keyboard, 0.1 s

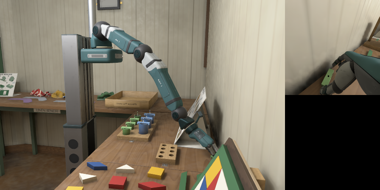R 324 426 908, 54 83 13, 23 0 -97, 51, tips 15 2 124, 15 92 126, 6 44 74. Base. Camera 456, 0 17 99, 100 0 0

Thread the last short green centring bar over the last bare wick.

> d1 f4
